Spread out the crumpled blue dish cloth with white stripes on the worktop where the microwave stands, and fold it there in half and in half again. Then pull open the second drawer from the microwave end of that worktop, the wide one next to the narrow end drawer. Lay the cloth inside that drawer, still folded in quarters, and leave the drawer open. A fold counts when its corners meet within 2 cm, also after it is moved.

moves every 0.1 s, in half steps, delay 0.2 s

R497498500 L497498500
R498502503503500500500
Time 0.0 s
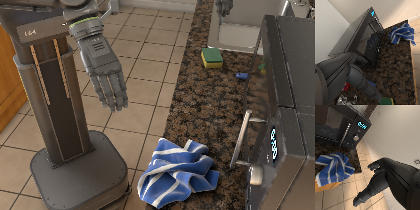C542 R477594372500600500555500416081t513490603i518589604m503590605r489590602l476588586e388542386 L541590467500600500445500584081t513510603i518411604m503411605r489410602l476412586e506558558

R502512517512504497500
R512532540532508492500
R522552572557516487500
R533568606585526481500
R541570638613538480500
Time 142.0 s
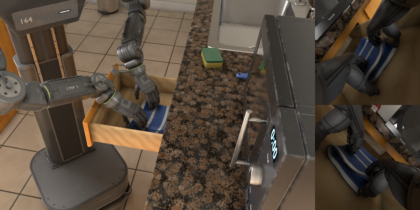C542 R483688442518598496596481480043t513511604i518567605m503567605r489568602l477570592e401621401 L490686468497600502430497571068t513501604i518420605m503421605r490420602l476419589e481623557

R504500498497500490500t501519497i500490499m501495499r500494500l500494500
R504500498497500490500t501516497i500490499m501494499r500495500l500496500
R503500500m500494499r500495500l500495500
Rt500502500m500495500r500494500l500495500
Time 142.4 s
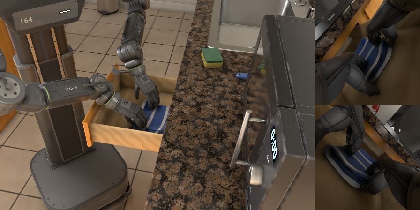C542 R485688442523597494595476480019t514528602i517558604m504562604r489560603l477562592e400622401 L490686468497600502430497571068t513501604i518420605m503421605r490420602l476419589e481623557

Rt500498501r500495500l500494500
Rt499496502i500499501r500496500
Rt499496501r500497500l500497500
Rt499496501m500498500r500497500l500498500
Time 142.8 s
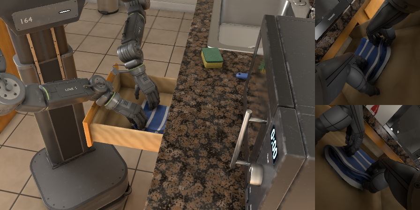C542 R485688442525597494595474480014t514530602i517555604m504558605r489555603l477556592e400622402 L490686468497600502430497571068t513501604i518420605m503421605r490420602l476419589e481623557

Rl500498500
Rl500498500
Rt500498501r500499500
Rm500499500
R498498499503500510500
R501496498505500522500e530472491
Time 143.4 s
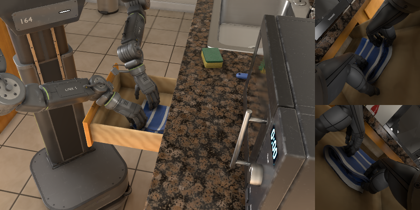C542 R485688442525597494595474480018t513525604i517555605m504557605r490551603l477552592e400622402 L490686468497600502430497571068t513501604i518420605m503421605r490420602l476419589e481623557

R504494498508500532500m500498500r500499500l500499500
R504492498508500537500
R502492501506500531500
hold
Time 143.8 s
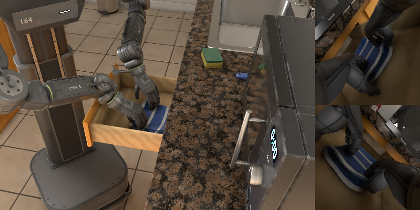C542 R485688442514599497597485480018t513525604i517555605m504556605r490550603l477552592e403620401 L491686468497600502430497571068t513501604i518421605m503421605r490420602l476419589e481623557

hold
R497498500
hold
hold
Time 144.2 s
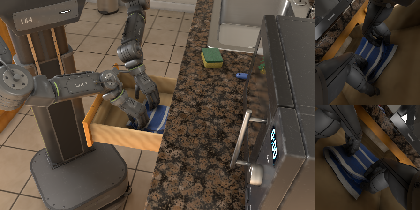C542 R485687442504600499598496480018t513524604i517555605m504555605r490550603l477551592e408615400 L490686468497600502430497571068t513501604i518421605m503421605r490420602l476419589e481623557

hold
R497500500499500492500
R497502500498500486500t500499500r500501500l500501500
R494502501t500494500i500505500m500505500r500508500l500508500
Rt500486500i500514500m500513500r500514500l500517501
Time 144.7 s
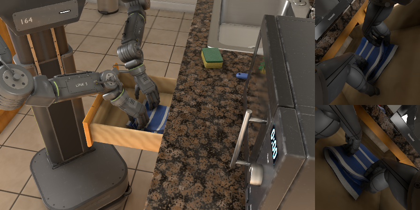C542 R485687442505600499598495480018t513524604i517554605m504555605r490550603l477551592e407616400 L491686468497600502430497571068t513501604i518421605m503421605r490420602l476419589e481623557

R493500502500500500500t500487500i500515500m500514500r500517500l500514500
R490500503499500504500i500513500m500512500r500513500l501511499 Lm500500501
R490500503501500506500i500508499m500508500l500506499
R490500503502500507500t500498500i500505499
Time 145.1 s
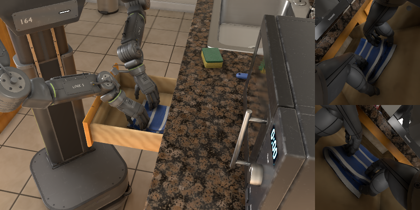C542 R485688442509600498598491480042t513512604i517567605m503567605r489565603l477567592e406617400 L490686468497600502430497571068t513501604i518420605m503420605r490420602l476419589e481623557

R492500501502500507500
R493500502502500507500i501501500
Rm500499500
Ri501499501m500498500
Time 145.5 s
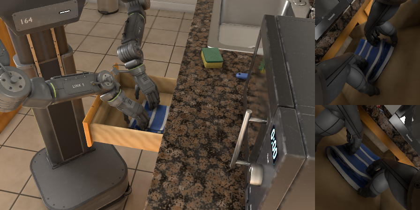C542 R484688442506600499598494480051t513510604i517573604m503573605r489570603l476571592e406617400 L490686468497600502430497571068t513501604i518420605m503421606r490420602l476419589e481623557

Ri500498501m500497500 Lm500500499
Ri500497501m500496500
Ri500497500
Ri500497500m500497500
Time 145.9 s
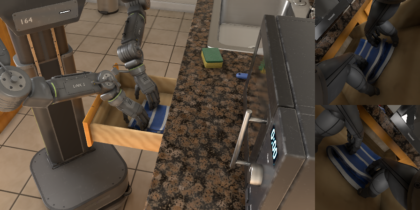C542 R483688442504600499598496480050t513509604i518572605m503572605r489570603l476571592e406616400 L490686468497600502430497571068t513501604i518420605m503421605r490420602l476419589e481623557

Rm500497500 Lm500500501
Ri500498500
hold
R504498498 L504500498
R510494497e513490503 L508498499
R511488499m499499501 L512492502
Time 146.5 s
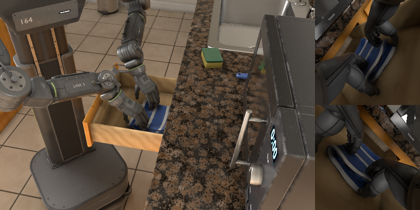C542 R483688442504600499598496480047t513509604i518569605m504569605r489570603l476571592e406616400 L490686468497600502430497571068t513501604i518420605m503421606r490420602l476419589e481623557

R510482500498500499500 L509484505
R505480504i500501500 L507476511
R501480508498500496500m500501500 L505472517
R502484520497506490500e493520512 L504476527
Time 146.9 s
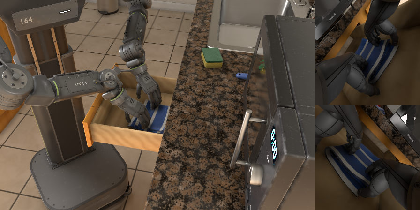C542 R485686442504600499598496480046t513509604i518568605m503568606r489570603l476571592e408614400 L492685468497600502430497571068t513501604i518421605m503421606r490420602l476419589e483621558

R502490530497510488500m501501499e486540527 L504482534
R502496527499510489500 L503490528
L501494518
hold
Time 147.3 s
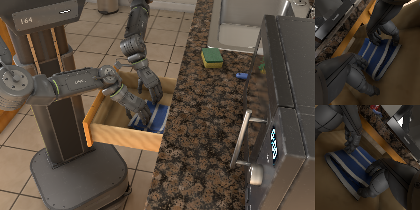C542 R486684445508600498597492477047t513509604i518569605m503568605r489570603l476571592e407616401 L493682472497600502430496571068t513501604i518421605m503421606r490420602l476419589e484617560

hold
hold
hold
R496508502498500493500
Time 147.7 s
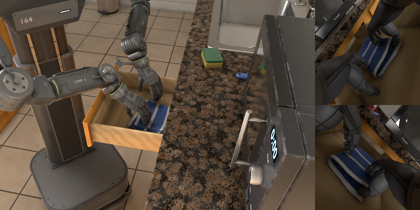C542 R486684446510599497596490475047t513509604i518569605m504569605r489570603l476571592e406619403 L494681473497600502430497571068t513501604i518421605m503421606r490420602l476419589e484615562

R493516502496500489500
R492520504496500486500
R492520504496500486500
R493516502497500488500
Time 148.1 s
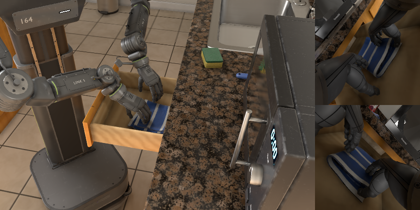C542 R486686446514599496596485475047t513509604i518569605m504569605r489570603l476571592e405621404 L494681473497600502430497571068t513501604i518421605m503421606r490420602l476419589e484615562

R496514502497500490500
R501508498497500490500
R507504498497500490500t500503500i500497500m500498500r500497500l500497500
R511502496497500488500t500505500m500499500r500494500l500494500
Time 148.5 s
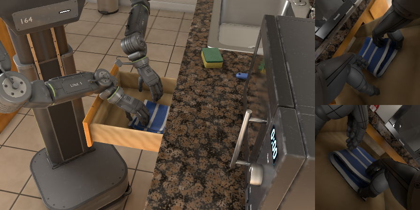C542 R486688447519598495595480475047t513509604i518569605m504569605r489570603l476571592e403624405 L494681473497600502430497571068t513501604i518421605m503421606r490420602l476419589e484615562

R515500497497500488500t500512499i500494500m500497500r500494500l500494500
R519500495497500488500t501519497i500491499m500495499r500495500l500495500
R519500495496500489500t501518496i500491498m500494499r500495499l500496500
R518498497497500490500t501514497i500491498m500494499r500494499l500495500
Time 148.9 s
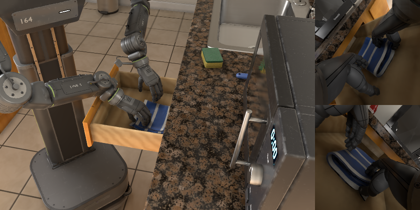C542 R488688446526596493593473476031t513520603i518562605m504565605r489564603l476565592e402625407 L494681473497600502430497571068t513501604i518421605m503421606r490420602l476419589e484615562

R515498497499500492500t500504499i500495499m500495500r500494500l501494500
R510498497499500494500t500498502i500498501m500497501
Rt499496502i500500501r500496500l500496500
Rt499496502r500496500l500496500
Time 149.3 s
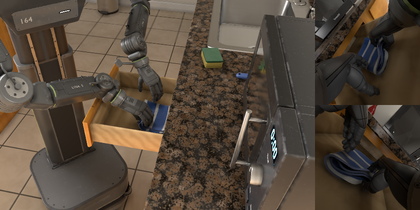C542 R491688445530595492592469476015t514530602i518556604m504559604r489557602l477559592e403626408 L494681473497600502430497571068t513501604i518421605m503421606r490420602l476419589e484615562

Rm500498500r500496500l500496500
Rt500498500
R497500500t500498500r500498500l500498500
hold
Rt500498501
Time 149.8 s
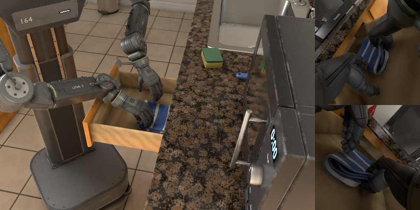C542 R492688445531595492592468476019t513525603i518556605m504557605r489553602l477554592e403626408 L494681473497600502430497571068t513501604i518421605m503421606r490420602l476419589e484615562

R500498500501500511500
R501494498505500522500e512494502
R504492498508500532500e515494504
R503492500510500536500r500499500e514496508
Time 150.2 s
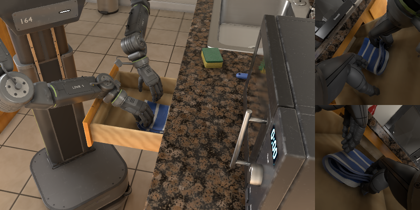C542 R492688445526596492593473476020t513523604i518556605m504557605r489552602l477553592e404625408 L494681473497600502430497571068t513501604i518421605m503421606r490420602l476419589e484615562

R503490500511500537500e518496512
R502490501511500537500e519498515
R502492501509500527500
R499496502
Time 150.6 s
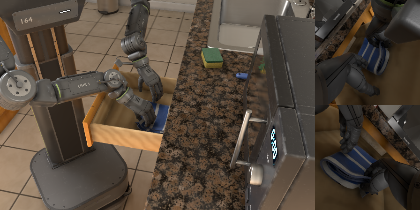C542 R492687445510599497596490475021t513523604i518556605m504557605r489552603l477553592e405625409 L494681473497600502430497571068t513501604i518421605m503421606r490420602l476419589e484615562

hold
hold
hold
hold
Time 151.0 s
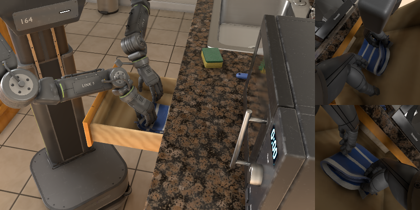C542 R492687445500600500597500475021t513523604i518556605m504557605r489551603l477553592e407625410 L494681473497600502430497571068t513501604i518421605m503421606r490420602l476419589e484615562

R496500502496500489500t500499500i500501501m500501501r500501500l500501500e481518508
R493502502493500477500t500496500i500504501m500504501r500506500l500506500e462534513
R489504501491500470500t500492500i500508500m500507500r500509500l500511500
R485506503492500468500t500492500i500508500m500507500r500509500l500511500
R485506503493500477500i500507500m500505500r500509500l500509500
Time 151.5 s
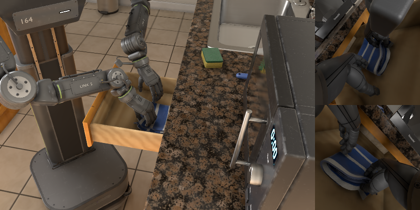C542 R492687445508600497596491475028t513519605i518559605m504560605r489556602l477559592e403628411 L494681473497600502430497571068t513501604i518421605m503421606r490420602l476419589e484615562

R486504504
hold
R492502504
R496500502502500504500i500499500
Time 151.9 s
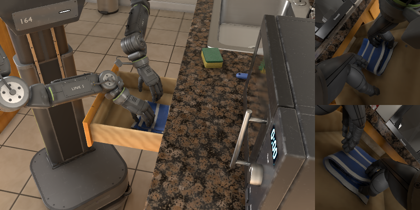C542 R490688445518598495595481475038t513514604i518565605m504565605r489565603l477567592e399631412 L494681473497600502430497571068t513501604i518421605m503421606r490420602l476419589e484615562

R496498502504500508500
R498496499504500514500
R500494500505500517500
R500494500503500515500
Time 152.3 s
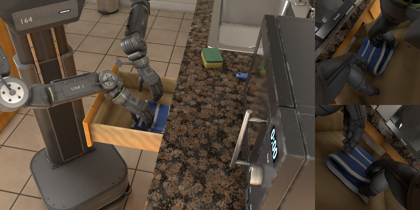C542 R490688446516599495595483475039t513514604i518565605m504565605r489565603l477567592e398631412 L494681473497600502430497571068t513501604i518421605m503421606r490420602l476419589e484615562

R500496500503500510500
hold
R497498500
Ri500501500m499500500
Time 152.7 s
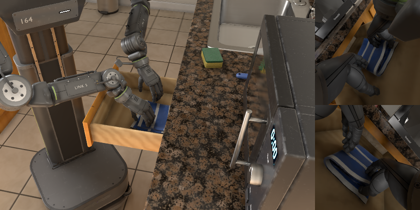C542 R490687446509600497596491475039t513514604i518565605m504565605r489565603l477567592e401629412 L494681473497600502430497571068t513501604i518421605m503421606r490420602l476419589e484615562

hold
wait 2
R497502500496500489500i500499500
R494506501495500478500
R494506501493500474500m501500499
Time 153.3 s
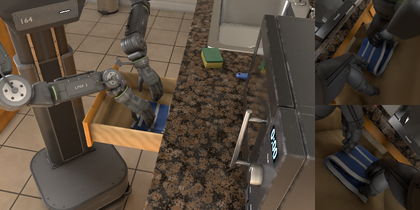C542 R490687446509600497596490475039t513514604i518565605m503565605r489565603l477567592e401630412 L494681473497600502430497571068t513501604i518421605m503421606r490420602l476419589e484615562

R496504502495500478500t500502500i500498500m501498500r500499500l500498500
R499502502495500483500t500505500r500494500l500494500
R503502500497500488500t501512498i500494499m500497500
R506502499497500490500t501517497i500491499m500495499r500495500l500495500
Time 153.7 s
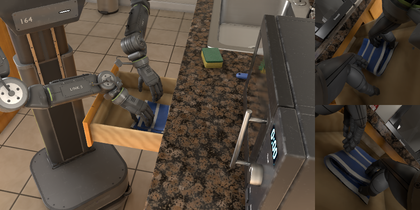C542 R490688445521598494594478475036t513515605i518564605m504564605r489564603l477565592e397632413 L494681473497600502430497571068t513501604i518421605m503421606r490420602l476419589e484615562

R507500498497500490500t501511498i500493499r500496500l500496500
R507498498497500490500t500503500m500497500r500496500l500496500
Rt499498501m500497500r500495500l500495500
R503500500t499497501i500499500
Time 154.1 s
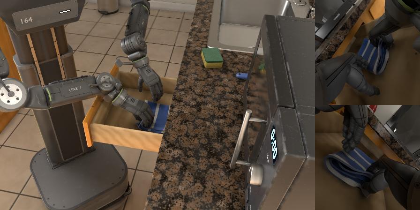C542 R491688445526596493593473476017t514528602i518557605m504560604r489558603l477560592e396633414 L494681473497600502430497571068t513501604i518421605m503421606r490420602l476419589e484615562

Rt499497501i500500501r500497500l500497500
hold
Rr500498500l500498500
R497498500m500499501
